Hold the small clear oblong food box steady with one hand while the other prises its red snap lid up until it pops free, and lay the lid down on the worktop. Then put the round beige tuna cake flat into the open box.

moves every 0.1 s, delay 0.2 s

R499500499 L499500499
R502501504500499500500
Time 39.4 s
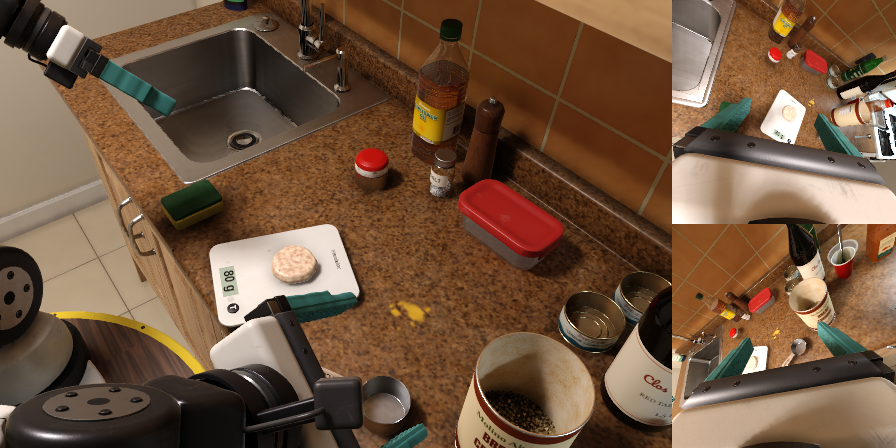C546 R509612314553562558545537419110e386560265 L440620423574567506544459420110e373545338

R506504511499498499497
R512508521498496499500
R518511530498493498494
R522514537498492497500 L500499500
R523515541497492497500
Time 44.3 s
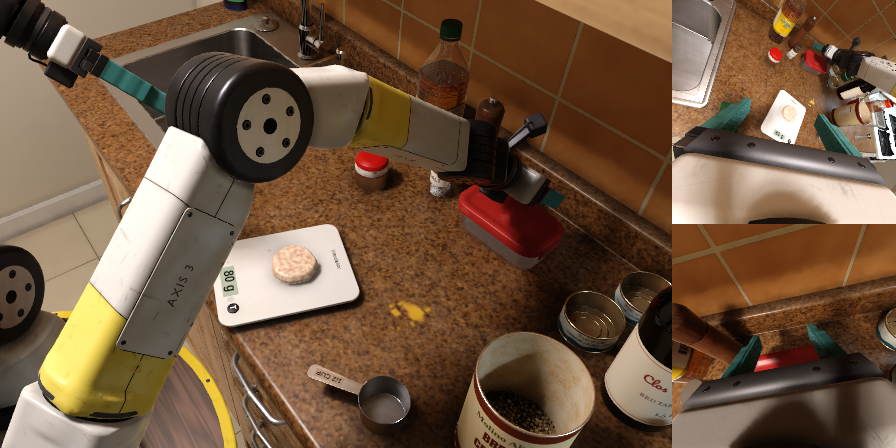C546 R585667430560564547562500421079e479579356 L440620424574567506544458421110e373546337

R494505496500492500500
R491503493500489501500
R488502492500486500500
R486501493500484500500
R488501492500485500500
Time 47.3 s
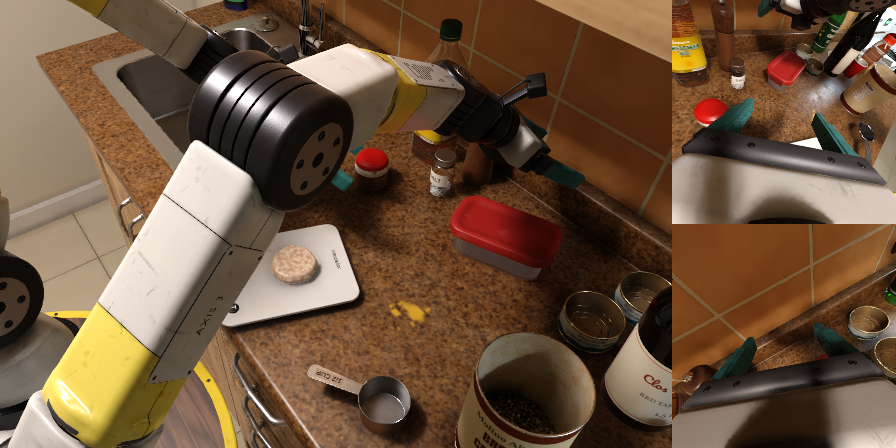C546 R588649427577560524526506404098e487574345 L511651426579556475479486403100e406554401

R486508487498516508505 L544519501504512493500
R486508486498517508500 L543520499503511493500
R485508486499517508500 L540522498503510494500
R485508486500516508500 L531523496502507496500
R485508487500516508505 L521522495501504498500
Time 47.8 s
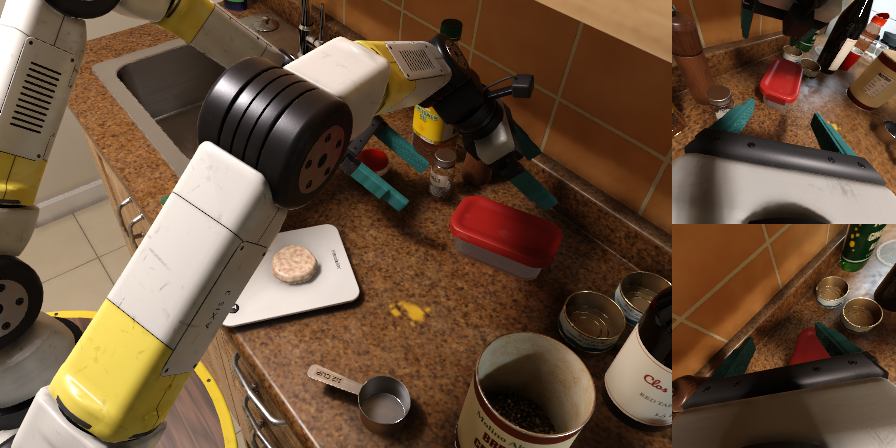C546 R581654420570571498494503400103e487579350 L536663426577549460456496410097e425572418

R485508487501516508500 L513517495
R485508488501516507500 L507512496
R487506489501514506500 L503506497
R489505491502512506500
R492503492502509504500
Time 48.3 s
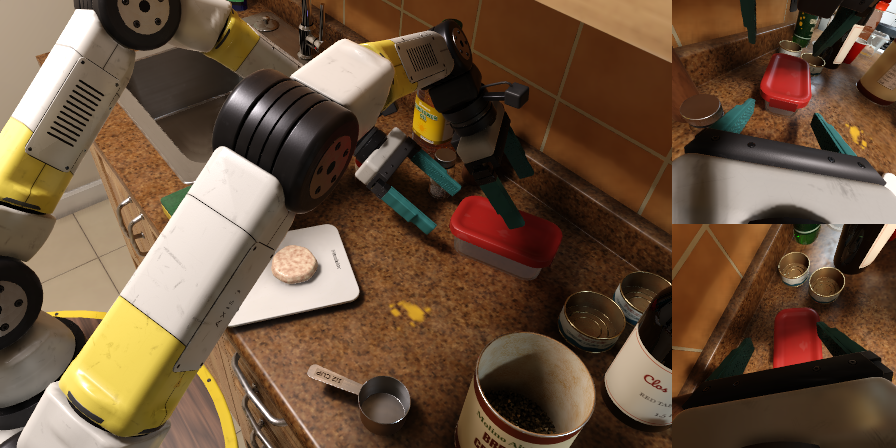C546 R573659414555581479463501407108e489584354 L547674424576547455449500414097e436584423

R495503494501506502500
R497501497500503501500
hold
hold
hold
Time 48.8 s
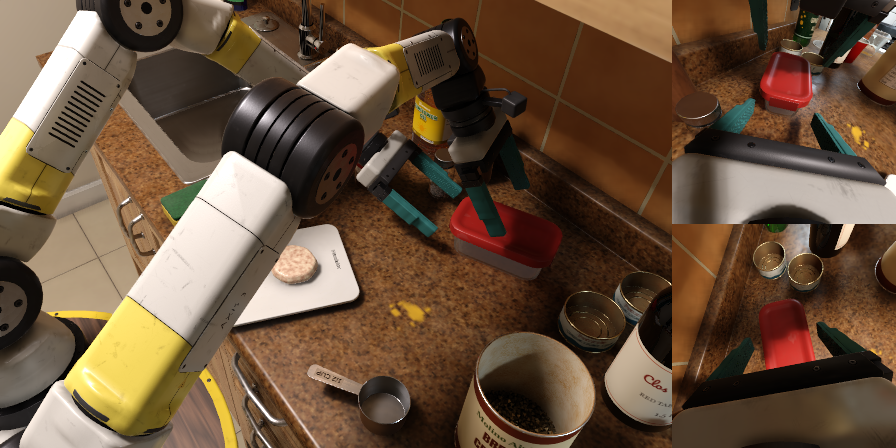C546 R569661411546585474450501414108e490587355 L547674424576547455449500414097e436584423

hold
hold
L499498498
hold
L499499498
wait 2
R504504497 L504505497500499499500
R509509495500501500500 L508511495500498499503
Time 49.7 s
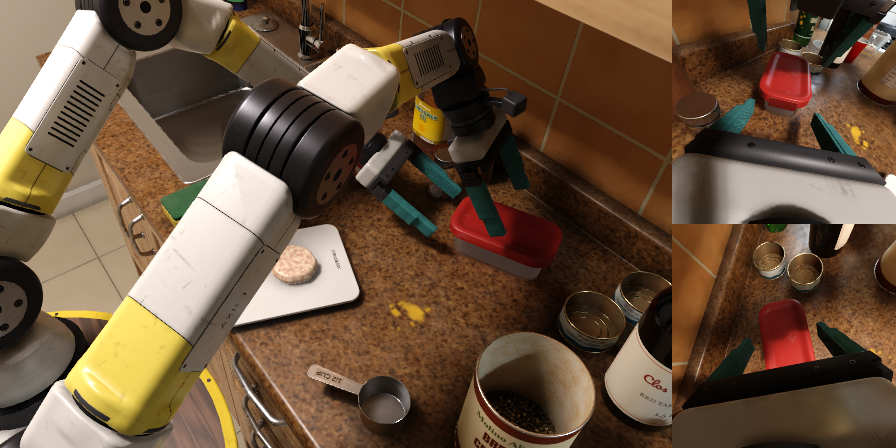C546 R569661411546585474450500414108e490587356 L547674423576547455449500414097e436584423

R511513494 L512515492500497500500
R509515494 L515516491501497500500
R505515496500500500500 L516512490501498500500
R501514498 L516507490500498500500
R499512499 L514503492
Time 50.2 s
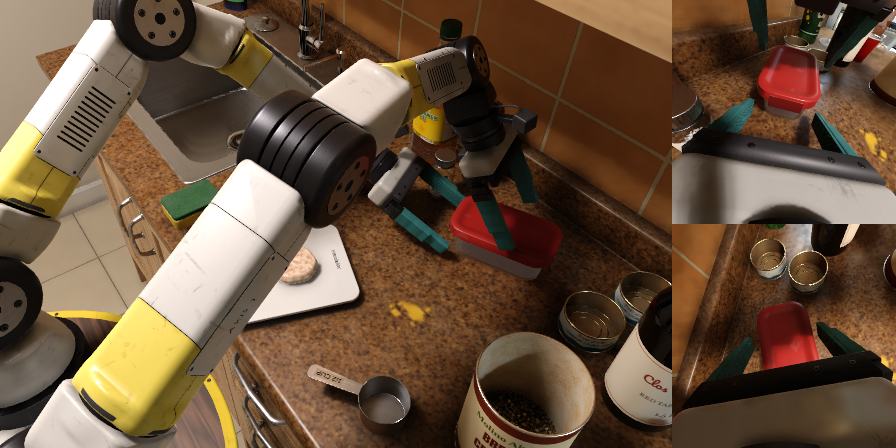C546 R574667409546585473449500414108e493590356 L554681420578547458453500412100e439588424

R499510498 L510501494
R499505498 L505500496
R499501499
hold
L499499499500500500460
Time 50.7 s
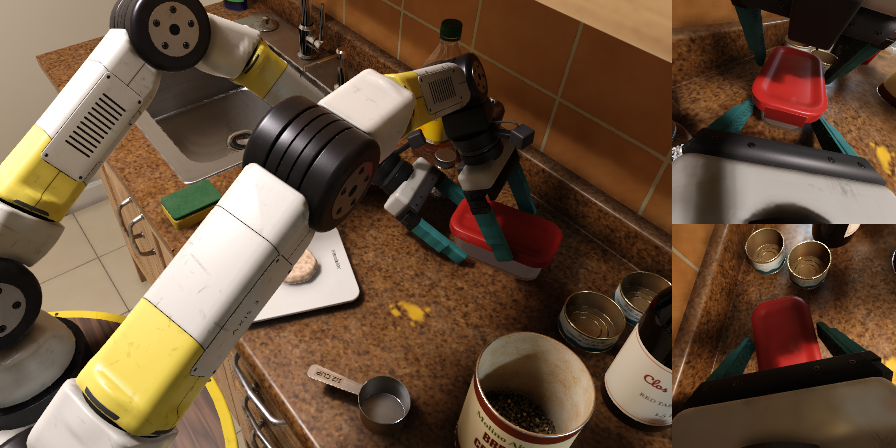C546 R574673409546585473449500414108e494592357 L559683417579547459454500411100e443591424

L499499498500500500460
R500499498 L499499498500500500460
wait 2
L500499499500500500460
L500499499500500500490
L499499499500500500490
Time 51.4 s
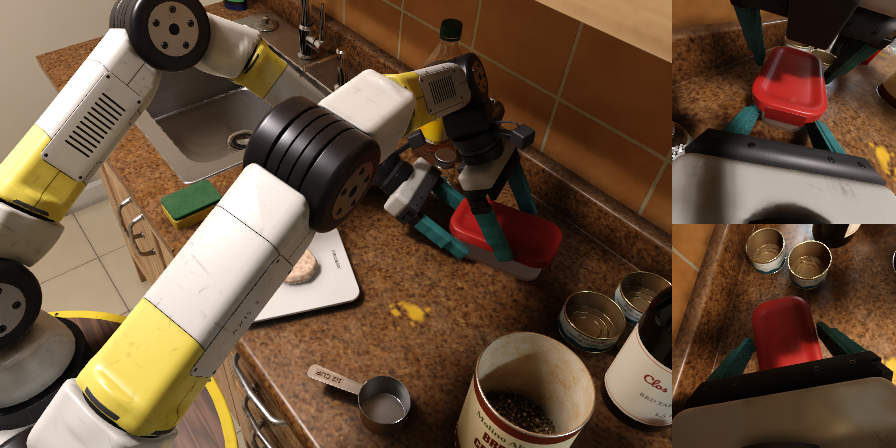C546 R574673409546585473449500414108e494592357 L559683417579547459454500411077e443591423

L499499499500500500490
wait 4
R499499499500500500460
R499499499500500500460
R499500499500500500460
hold
R499499498500500500460
R499499499500500500490
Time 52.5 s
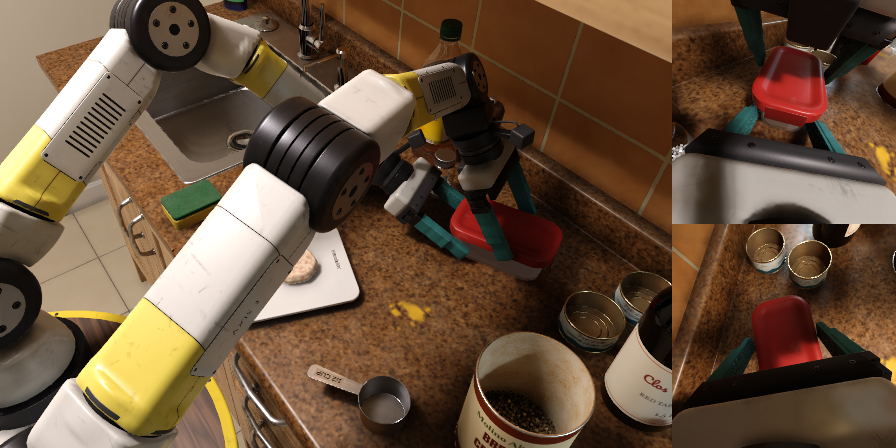C546 R574673409545585473449500414098e494593357 L559683417579547459454500411076e443591423

R500498499500500500490
R500496499500500499490
R499495499499500497500
R499493499498500496500
R499492499498500497500
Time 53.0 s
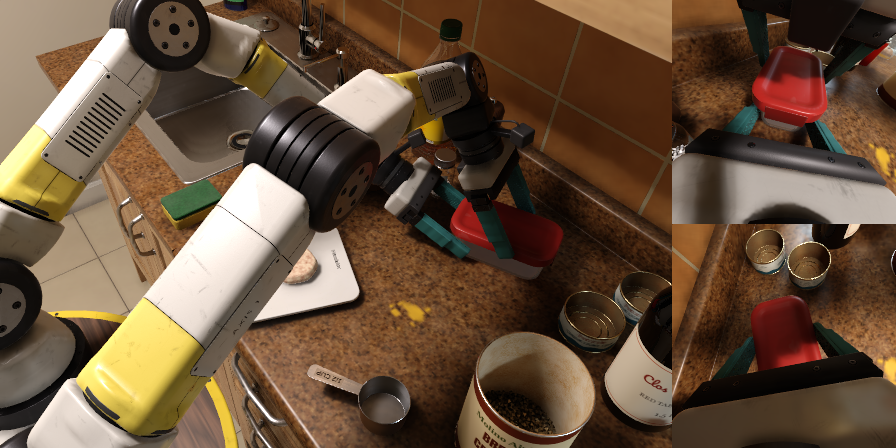C546 R574672409546584472449500414097e494593357 L560682417579546459454500411076e443591424

R500491499499500498500
R500490499500500498500
R499489499
R499489499501500501500
R499490498501500503500
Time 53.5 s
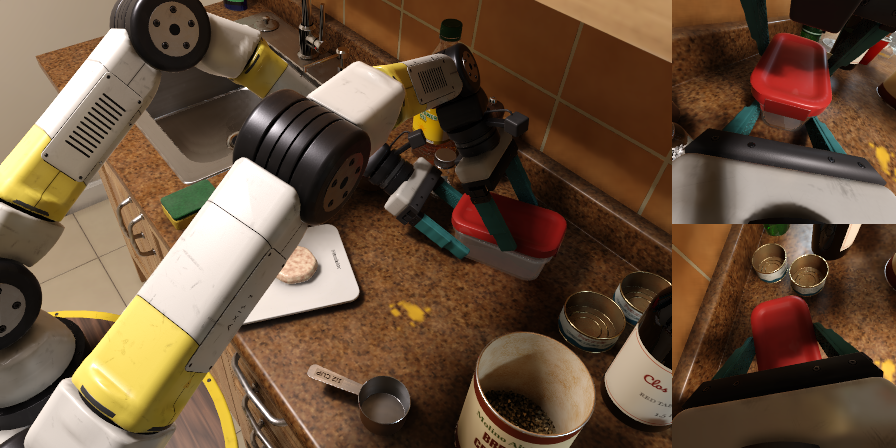C546 R574668409550581470449500414097e492591358 L559683417578547459454500411076e444591423

R499491498502500504500
R499493499502500504500
R499496499
R500498498501500501500
hold
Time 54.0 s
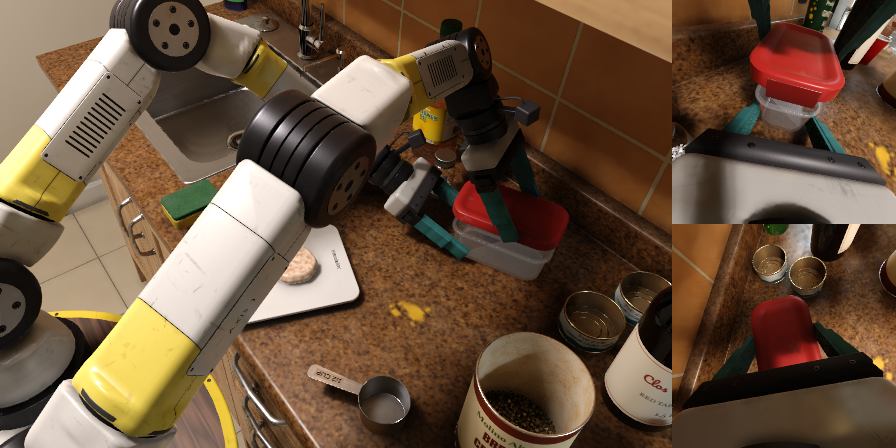C546 R574663409545585472449499414097e493590356 L559683417578547459454500411076e444591423

hold
hold
R497499492500501500500 L499499499500500500524
R495499482500502500500
R493499470500503500500
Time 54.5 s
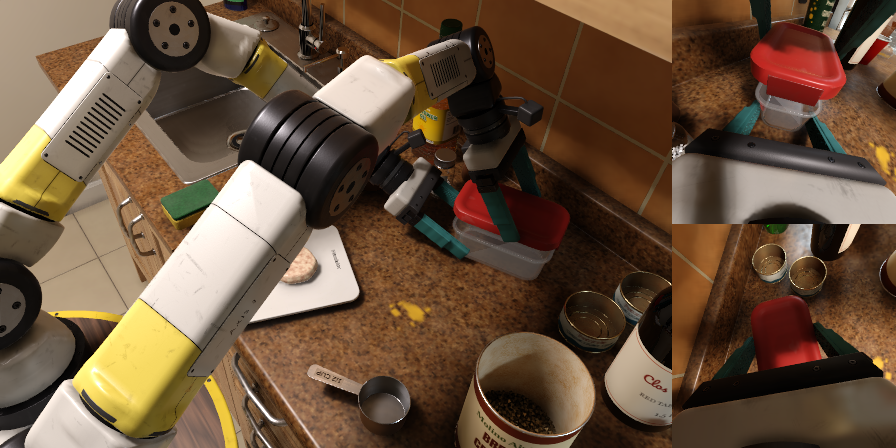C546 R574663408545585473449500414097e493590355 L559683417578547459454500411076e444591423

R491499460500504500500e493474480 L498499499
R490499453500505500500 L492498503
R488499451500505500500 L485494507
R488500450500505500500 L479483510
R489501451499505500500 L476472511501499500500
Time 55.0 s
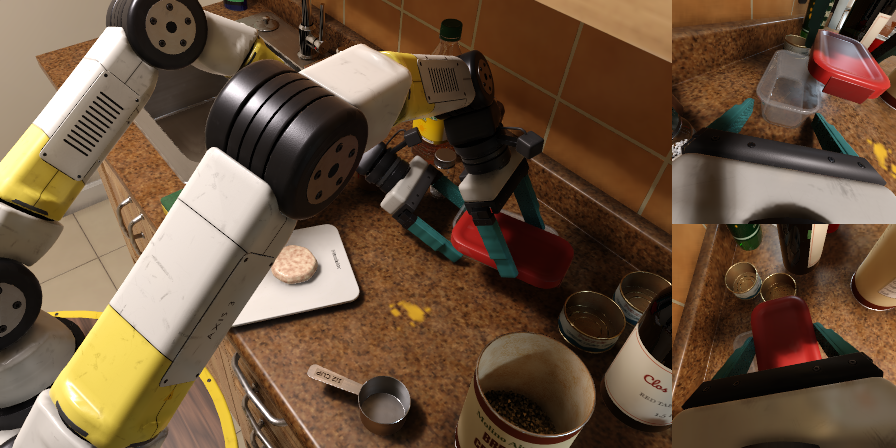C546 R569663389544585470443500418097e490576345 L557682418578547459454500411100e443591424

R490509456499505501500 L478463509502495501500
R491519464500504501500 L482461507502490502500
R495529477500502500500 L484467506502486503500
R498533491 L485475505502483503500
R499529498 L484481503503482504500
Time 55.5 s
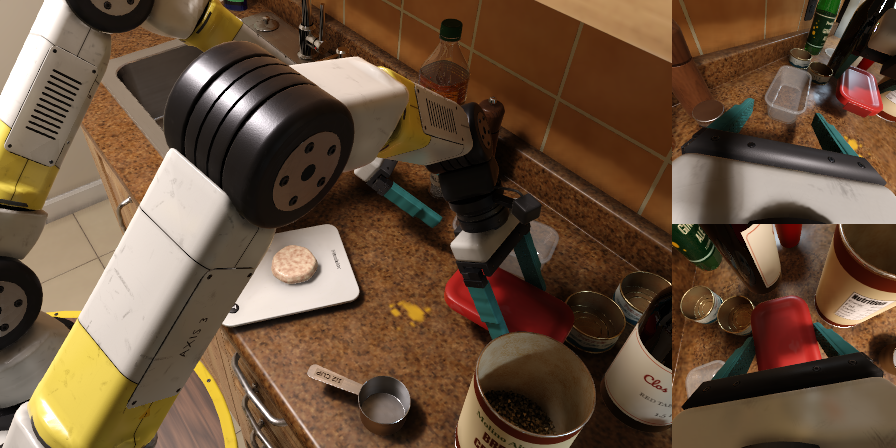C546 R564669366541585466436500423097e486565332 L546665424582549470464501407100e430576419

R499522499 L482484502503483505500
R499516499 L478486500502483506500
R499511499 L474489498502483508500
R499505499 L467494494501485510500
L461500490500486511500
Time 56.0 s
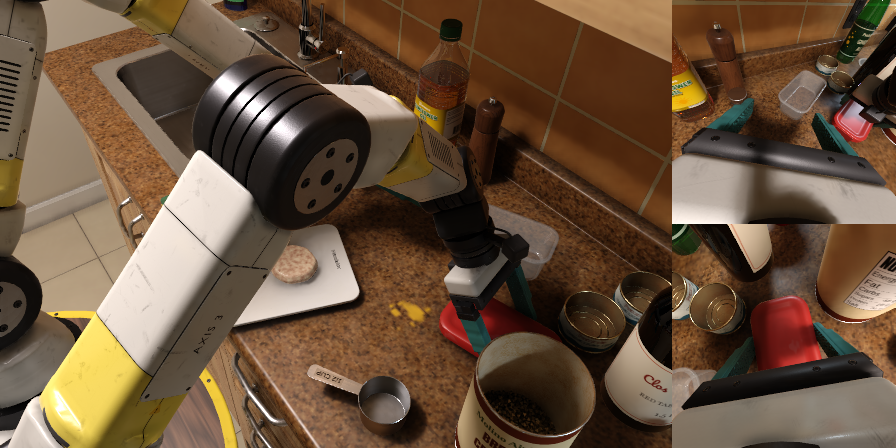C546 R564683365541585466436500423097e489570336 L535656426582558500497504400100e418559405

L456506486499487513500
R499502500 L452511482498489515500
L450514479498491515500
L451515475497493515500
L454515470495496515500
